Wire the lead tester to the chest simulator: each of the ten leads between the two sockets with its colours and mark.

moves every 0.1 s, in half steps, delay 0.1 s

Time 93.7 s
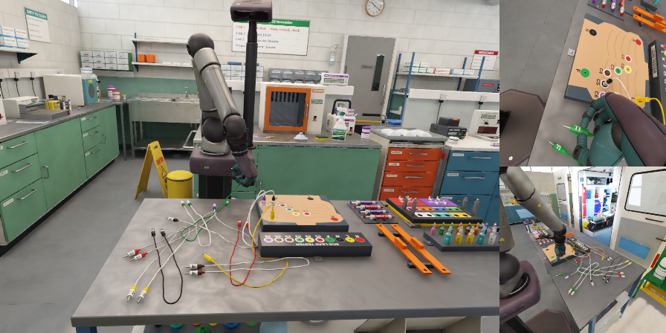C517 R497597521458588521585546475000t517535606i520555609m506545563r489543556l478542551e458473561

R530484504478520522500
R530486506478520518500
R530488506476518514500
R530492506476518514500
R530492504474518510500
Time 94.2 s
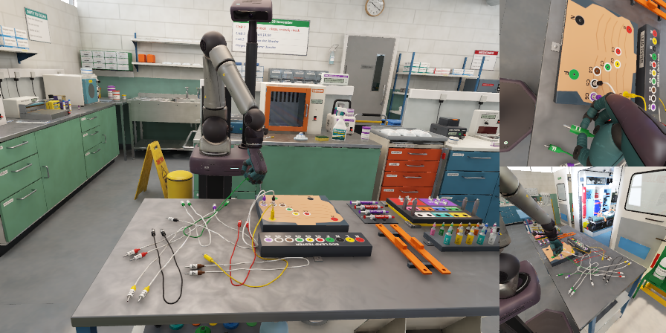C517 R503594521448584514573553456001t517535606i519555608m506545563r489543556l478542551e464471566

R528494504474518508500
R526494506474518506500
R526496508472518506500
R526496506470518504500
R528498506470518504500
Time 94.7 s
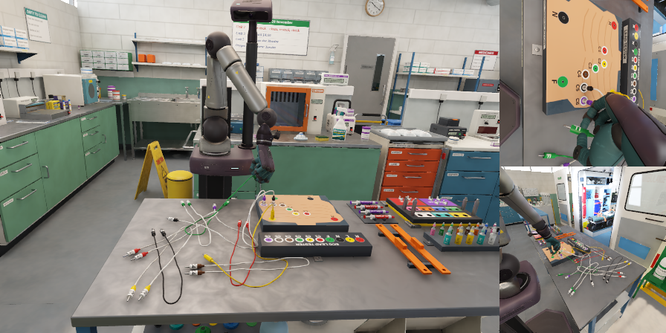C517 R510592521443582505562546436001t517535606i519555608m506545563r489543556l478542551e469471567

R528498506468518504500
R528498506466520506500
R532498506462522506500
R538498506458524509500
R544500507454526511500t501508496i501491495
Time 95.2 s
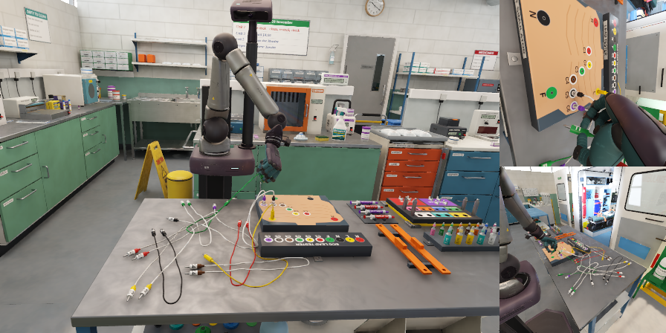C517 R517592522439579491548527417000t517535606i519555608m506545563r489543556l478542551e479474559

R548502507452528513500t501510496i501490494
R544514505454528513500t501511495i502489493
R534528506460526512500t502513494i503487492
R518540504474518510500t502514492i503486490
R508540504486510506500t501513493i502487491
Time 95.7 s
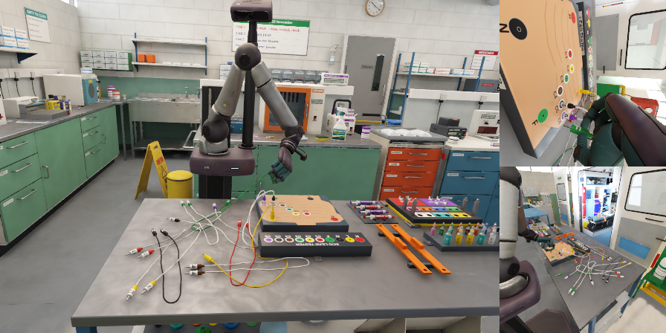C517 R526594523431570480529502404000t517535606i519555609m506545563r489543556l478542551e500483551

R500528502t501508496i502491494m500500499
Rt501507497i501492495
hold
hold
hold
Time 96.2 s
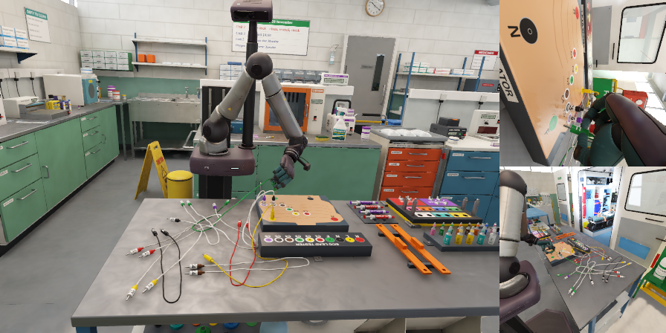C517 R527599523428567479525497403000t517535606i519555608m506545562r489543556l478542551e508489548

hold
hold
hold
hold
hold
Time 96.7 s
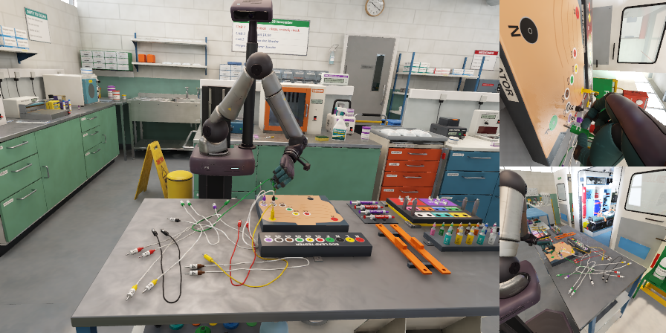C517 R527599523428567479525497403000t517535606i519555608m506545562r489543556l478542551e508489548

R502504502498500508500
R504508502496502518500
R506512502494502526500e548542481
R504512500494502528500
R504512500496500526500
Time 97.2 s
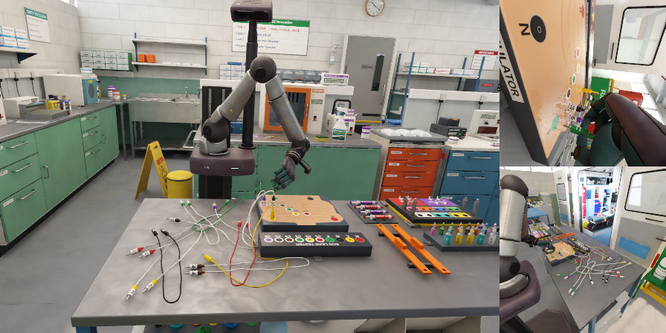C517 R528600523423560479525497403000t517535606i519555608m506545562r489543556l478542551e513493547

R504512502496500520500
R502510502498500512500
R500510502
R496510502
R498508502
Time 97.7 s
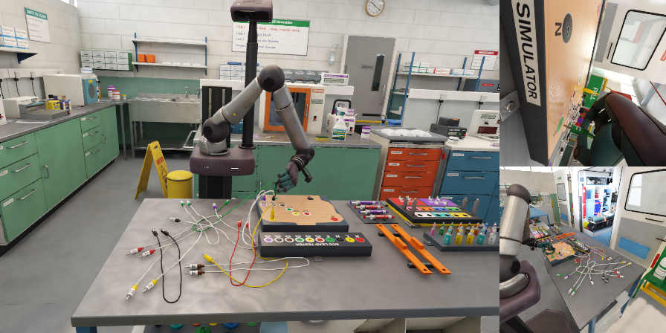C517 R528603523415548478525499403000t517535606i519555608m506545562r489543556l478542551e521500545

R498508502
R498506502
R498504502
hold
hold
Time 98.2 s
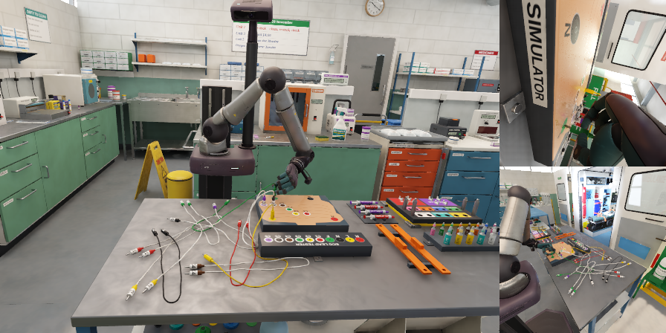C517 R528604522415548478525499403000t517535606i519555608m506545562r489543556l478542551e522501545

hold
R500504502t500511494i502489493m500500501
R502506504t501512494i503488493
R500510506
R500510508t502514493i500485490
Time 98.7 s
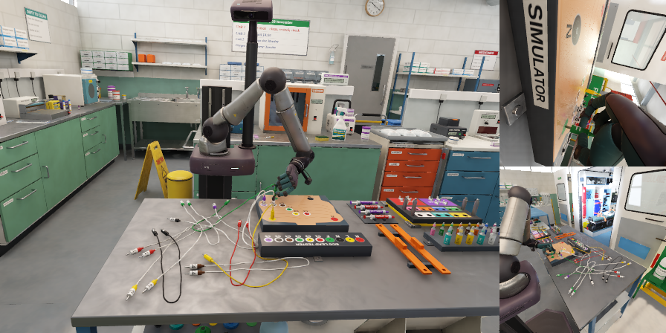C517 R528605522415548478525498403000t515536606i519556609m506545563r489543556l478542551e522502545

R498512504500500496500t503516491i504483488
R496514504502500492500t504518489i505481485
R496514504502500490500t504520487i505479483
R498516506504500490500t505522486i505477481
R498518504t505523485i506476480
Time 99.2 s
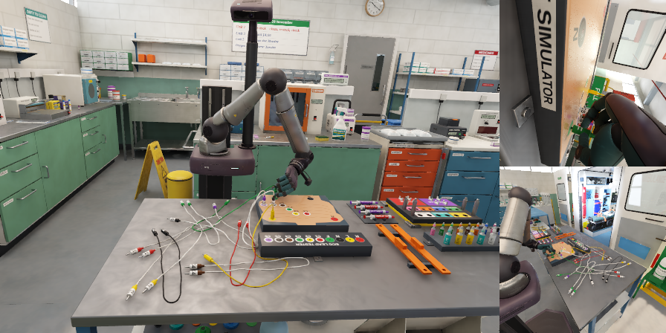C517 R528607523417551478524498403000t515536606i518556609m506545563r489543556l478542551e522502545

R498516504
R498516504
hold
hold
hold
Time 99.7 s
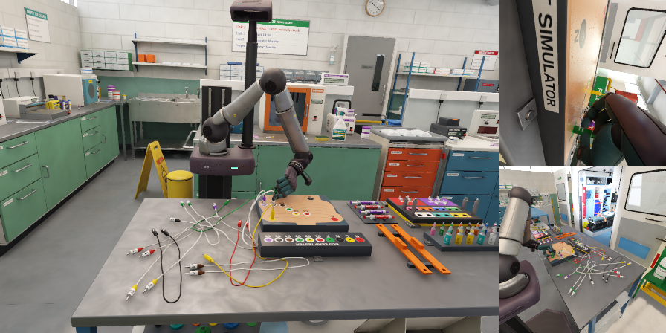C517 R529609523418553478524498403000t513537605i518556609m506545563r489543556l478542551e522502544

R498506502t507519488i505479484m500500499
R498498500t507515492i504482488r500500499
R498494500t506511495i503486491
R498490500t505508496i502489493
Rt504507497i502491495
Rt502505498i501494496
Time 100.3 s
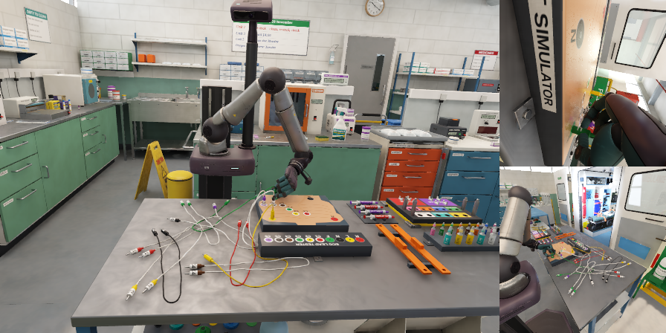C517 R529608523418553479524499403000t515536606i518556609m506545562r490543555l478542550e521501545

hold
Rt501504498m500500501
Ri501495497r500500501l500500501
R498496502t501503499i501496498
R500494502t500501499i500499499r501500500
R504490504t500499500i500501500m500500499r500500499l500500499
R516472506t499497500i499503500
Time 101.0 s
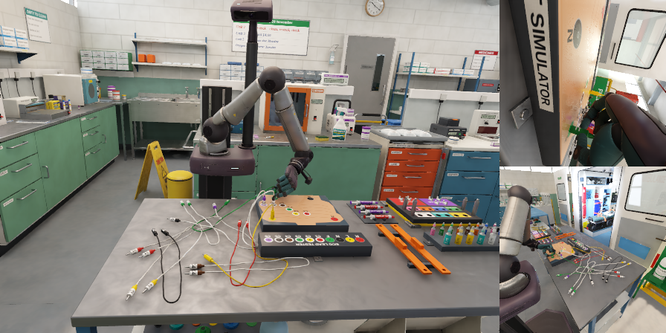C517 R529607523418553479524499403001t517534606i518556609m506545563r490543556l478542551e521501545

R524452508502498498500t499495500i499505500
R514426506516490492500t500493502i499510499m500499505r500500503l501498503e432440511
R494412502532482484500t501496500i499508499m500498508r500499504l501498506
R460424495546476479500m500499508r500498507l501499504
R436448489554472477500i500501500m500500506r500499504l501498503
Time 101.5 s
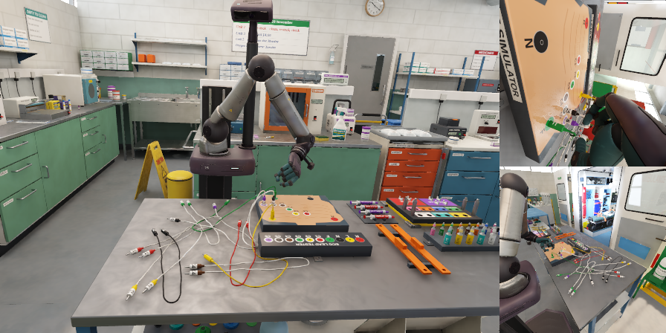C517 R531594523423561480531509406012t516528607i517566608m506543568r490542559l478540554e510491547

R428474485556474479500m500500505r500500504l501498503
R432484485552476481500r500500502
R442492487546480485500r500500502
R448494489542482487500r500500502l500500501
R452496491538484488500r500500502
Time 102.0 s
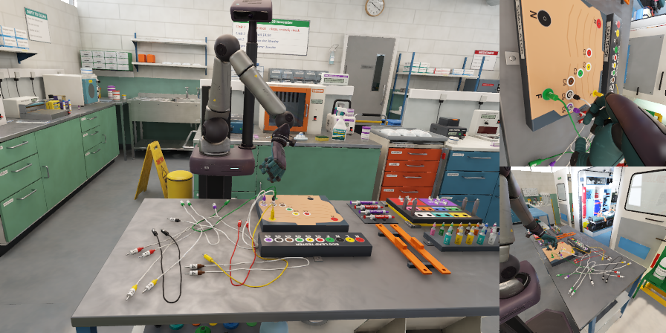C517 R517589520434575495551539423012t517528606i517566608m506543574r490541564l479538558e478474557

R452498491536486488500l500501501
R454498491532486488500r500499501
R454500489530488488500l500501501
R454500491526488486500
R454500491526488486500
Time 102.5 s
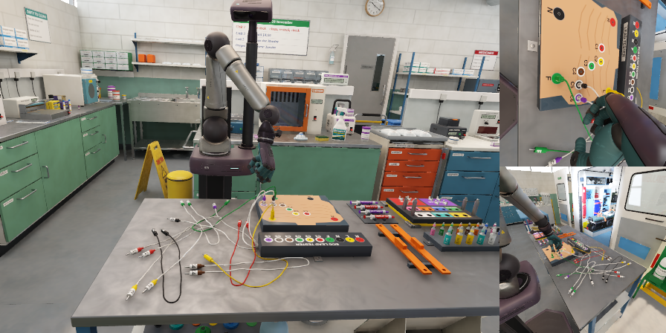C517 R508589518441580509562552441012t517528606i517566608m506543574r490540566l478539559e467472565

R454502491522488484500
R456504491522488482500
R454504493520488480500
R454504493518488478500
R454506493518488474500
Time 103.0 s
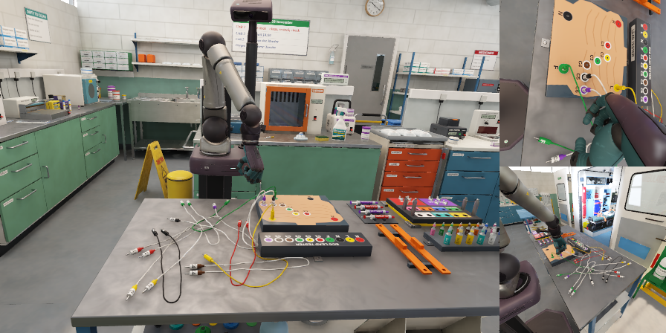C517 R498590516451585519574552457012t517528606i517566608m506543574r490540566l478539559e463471567

R454510493518486472500
R452512491518486468500e440514461
R448516491520484462500e419522449
R440524489523480454500
R434534487529474448500
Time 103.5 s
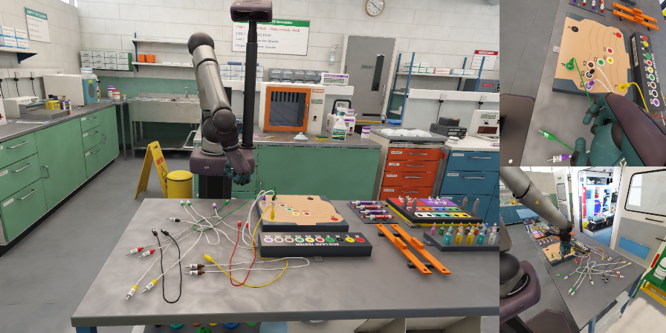C517 R489593513470591528589537472012t517528606i517566608m506543574r490540566l478539559e452473561

R434548487531472446500
R438558487533470448500
R450566489529474456500
R462568492526478466500
R476562496518484478500
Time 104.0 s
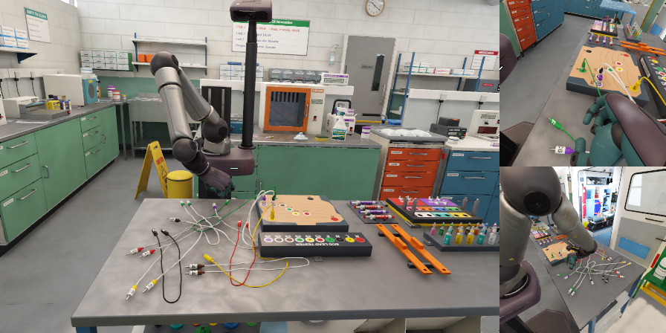C517 R477605510498588547600504498012t517528606i517566608m506543574r490540566l478539559e423493539

R486552500510490488500
R494532502
hold
hold
R500500500500500500500
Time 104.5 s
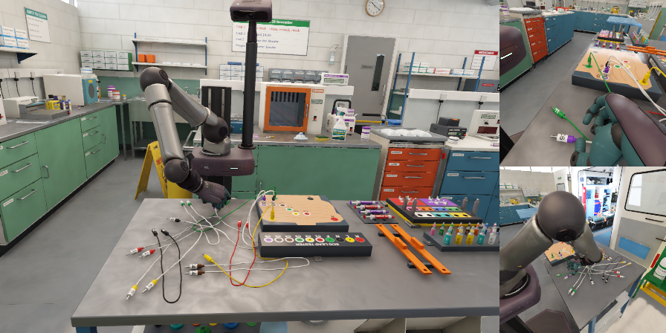C517 R474613510501585553600496504012t517528606i517566608m506543574r490540566l478539559e416507530

hold
hold
R496510516500494500500
R494520528500488500500
R494532536500482500500
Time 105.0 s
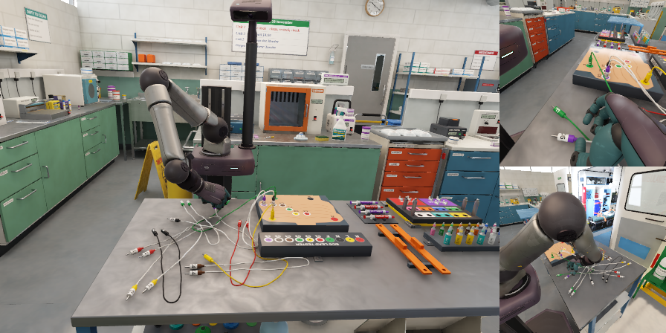C517 R474614511500585553600496505012t517528606i517566608m506543574r490540566l478539559e416507529

R496540530500480500500
R496538520500482500500
R498532512500488500500
R498518506
hold
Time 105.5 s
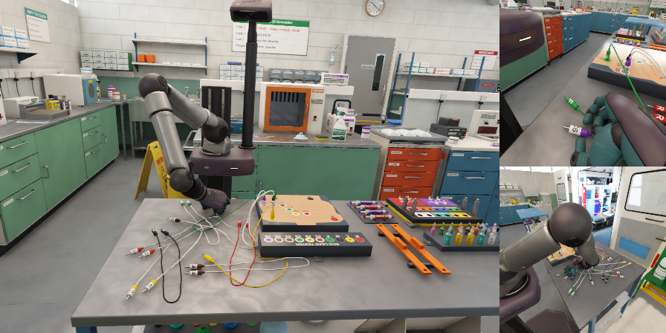C517 R473622516494585553598496518011t518528606i517566608m506543574r490540566l478539559e416512524

hold
Rt499500501i500499499
hold
hold
hold
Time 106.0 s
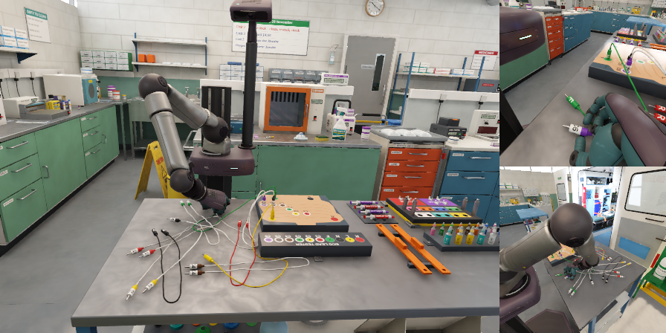C517 R473622516493585553598496518011t518528606i517566607m506543574r490540566l478539559e417512524

Rt499500502
hold
Rt499504501i501495500
hold
Rt499504500
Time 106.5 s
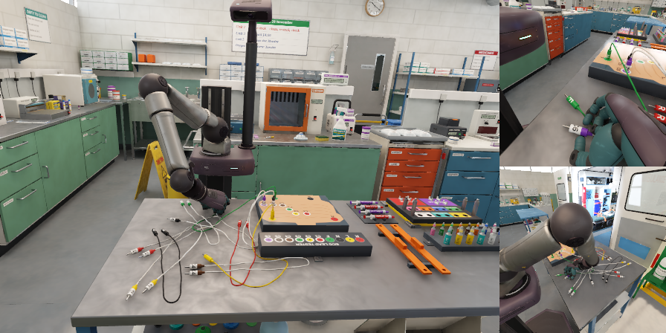C517 R473622516493585553598497518007t519531606i518562608m506543574r490540566l478539559e417512524

Ri500495500
Rt499502500
Rt499502500i500495500
Rt499503501i501495500
R500502502500500500500t499502501i501495500
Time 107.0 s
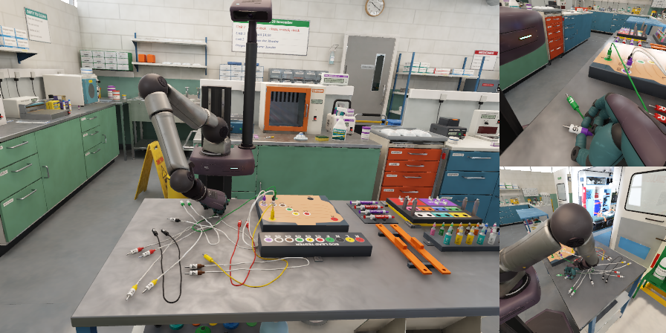C517 R473622516493585553598496518002t519534606i518558608m506543574r490540566l478539559e416512524

Rt499502500i500497499
Rt500506497i501494496m500500497r500501498l501500498
R498504502t500510495i502490494r500500497
Ri502491495m500500497r500500497l501500497
Rm500500497r500500497
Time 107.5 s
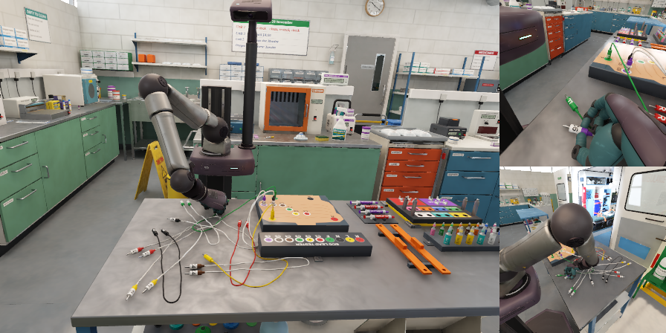C517 R473622516493585553598496518000t519535606i519556608m506543571r490540564l479539558e417512524

Rm500500497r500500497l501500498
Rm500500497r500500497l500500498
hold
Rt500511495i502489494m500500497r500500497l500500498
R498496504t500515492i502486491m500500497l500501498
R498486504i500485490m500500497r500501498l500501498
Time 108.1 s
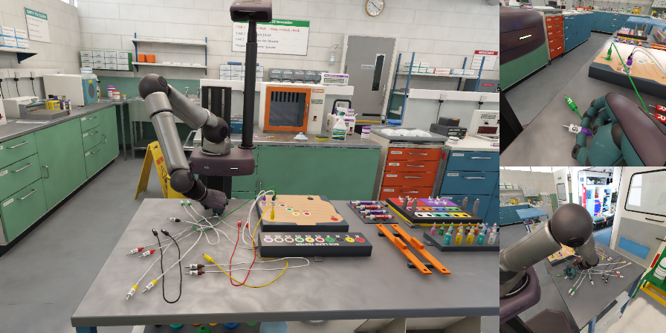C517 R473622516493585553598496518000t519535606i522556608m506543567r490540560l479539554e417513524

R492468504t501516491i496485490m500501498l500501498
R482448508500502502500t502512494i500487492m500501498r500501498
R456432519496508508500t502507497i501492495l500501499
R426426533494516518500m500501499r499501499l500501499
R399430543490524530500r499502499l500501499
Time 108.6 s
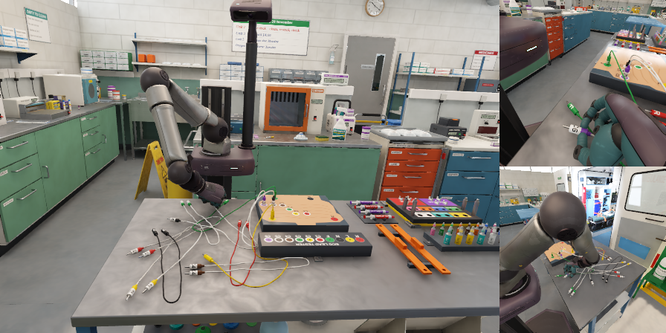C517 R470614517493585552599498517000t517535606i519556609m506544563r490541557l478541552e417505531

R391436547490532538500t501509496i501490495
R422434521491536544500t501511495i501489494
R470430486491540548500t501512494i502488493
R521442448493538548500t502514493i503486491
R555462425493538544500t502515492i503485490
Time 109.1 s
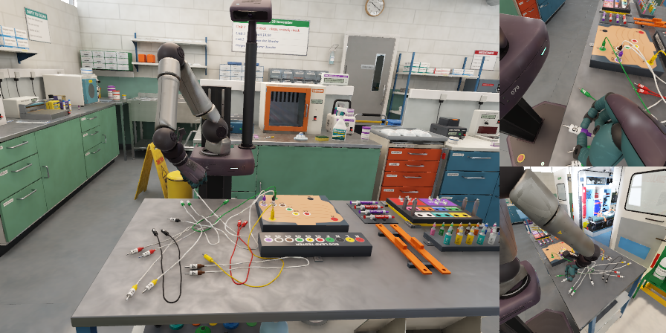C517 R451599522480585548596527492000t517535606i518556609m506545563r490543556l478542551e428483554

R573480411490536538500t502511494i502488492
R579488407486536534500t501507497i501492495
R583490403480536530500t501508496i501491494
R587492397474536526500t501510495i502489493
R591492393462534522500t501512494i502488492
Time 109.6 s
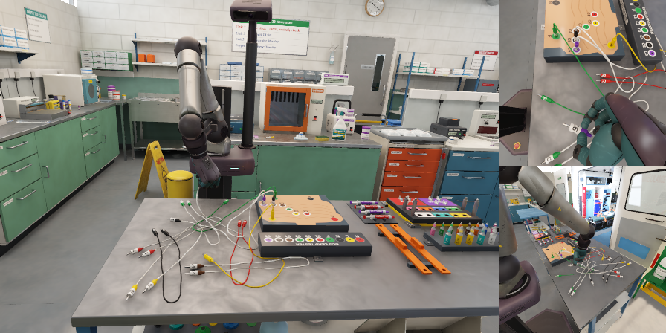C517 R466593503469582548577552463000t517536606i518556609m506545563r490543556l478542551e444479550

R591492395454532519500t501513493i503486491
R583492407448526517500t502515492i502485490
R573494419448522517500t503516491
R561496435450516517500i502485490
R551498445456514517500
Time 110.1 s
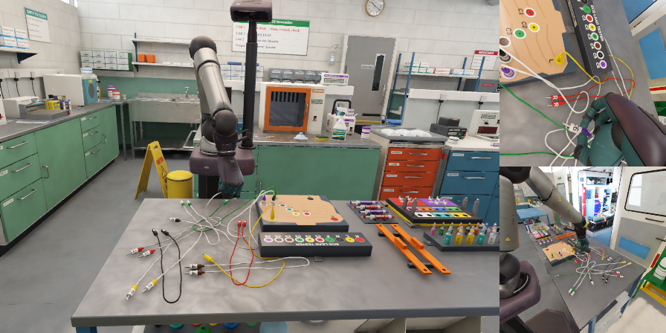C517 R486592480465589528557544431000t517536606i519556609m506545563r490543556l478542551e458478546

R543498455460512514500
R539498458464510514500
R536498462468510516500
R536498462468510516500t502514492i503486491
R537500460468512518500t501509495i502490494
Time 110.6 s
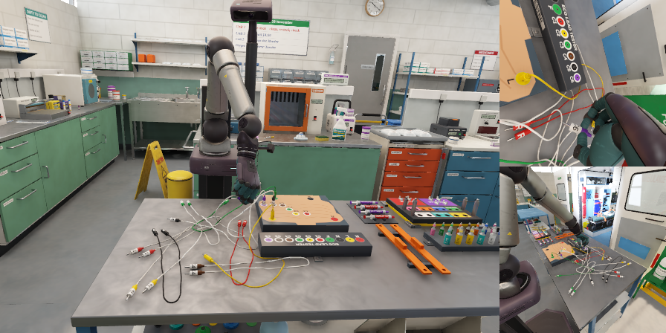C517 R497591468456590504546526415000t517536606i518556609m506545563r490543556l478542551e474478547

R543500453466512520500t501508496i502492495e584528479
R555502439462516526500t501509495i502490494
R565504429458518531500t502511494i503489493
R567514429462518528500t502513493i503487492
R557526437468516524500t502514492i503486491
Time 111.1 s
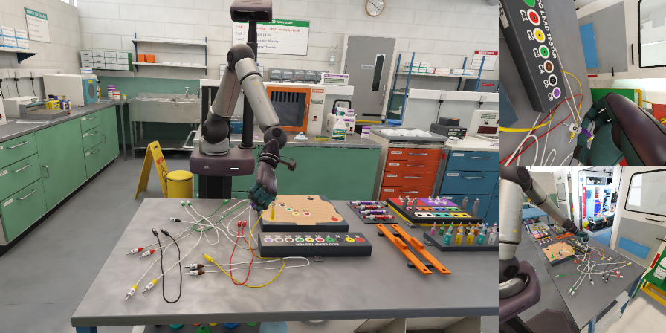C517 R508592455441579487533509406000t517536606i518556609m506545563r490543556l478542551e494485543

R537538458480510516500t502516491i503485490
R520544478488506508500
R506532492t502514492
Rt501509495i501490494
Rt501507496i501492495
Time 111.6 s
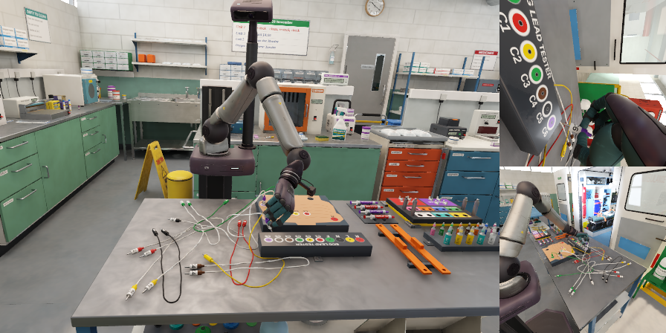C517 R516599446431569481525498403000t517536606i519556609m506545563r490543556l478542551e510498536

hold
Rt501507496
hold
hold
R496498502
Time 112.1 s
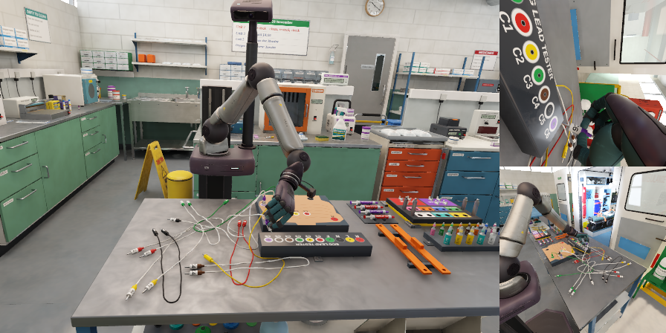C517 R516599446431569480525497403000t517535606i519556609m506545563r490543556l478542551e510498536

hold
hold
hold
hold
hold
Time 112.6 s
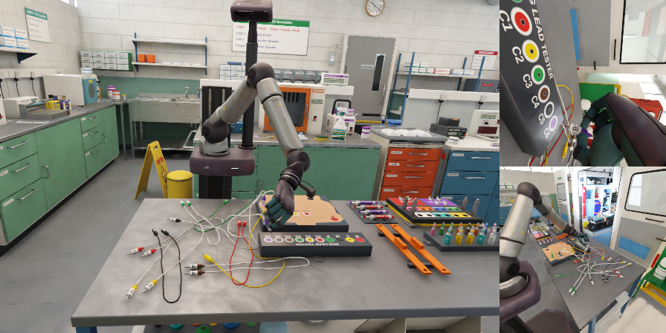C517 R516599446431569480525497403000t517535606i519556609m506545563r490543556l478542551e510498536

hold
hold
hold
hold
hold
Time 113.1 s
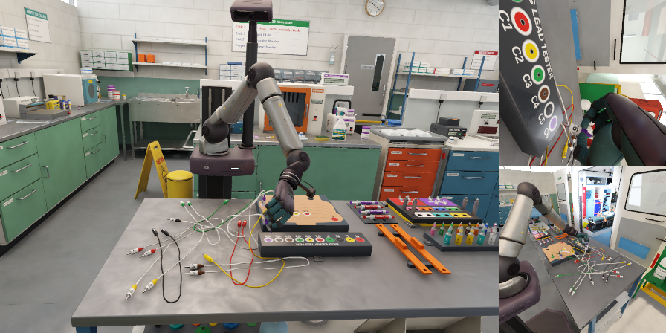C517 R516599446431569480525497403000t517535606i519556609m506545563r490543556l478542551e510498536

hold
hold
hold
hold
R500502502498500510500
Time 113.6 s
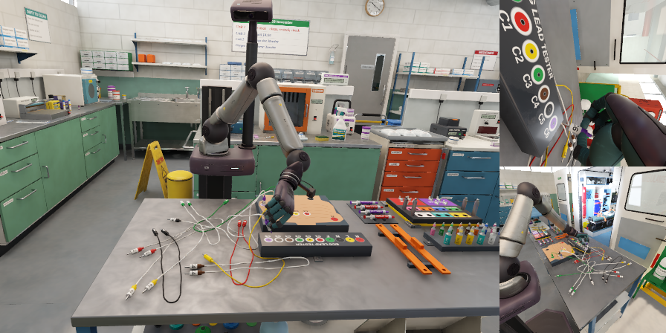C517 R516599446431569480525497403000t517535606i519556609m506545563r490543556l478542551e510498536

R502506502496500520500
R504510502496500530500
R502510502496500534500
R502510500496500532500
R502510502496500526500
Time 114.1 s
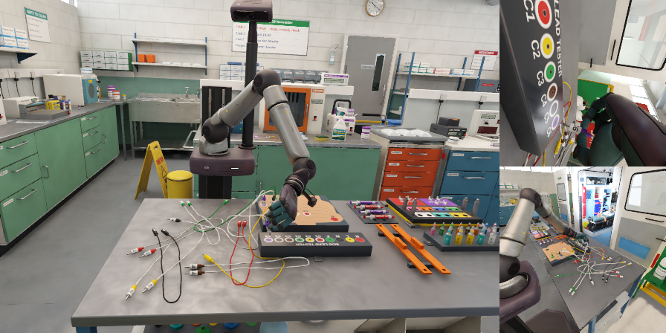C517 R516601445419555479525499403000t517535606i519556609m506545563r490543556l478542551e516503535

R500508502496500516500
R500508502498500508500
R498508502
R498510502
R496508502
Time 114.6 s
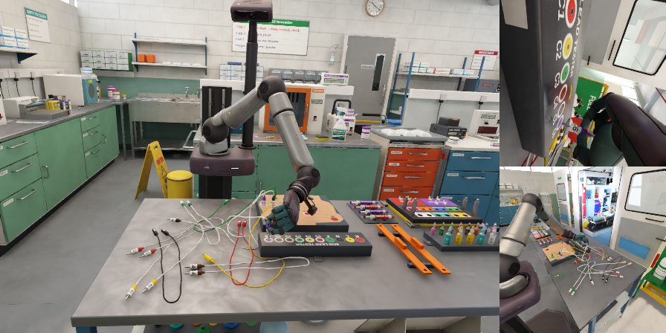C517 R517602445414547478525500403000t517535606i519556609m506545563r490543556l478542551e521509534

R498508502
hold
hold
hold
hold
hold
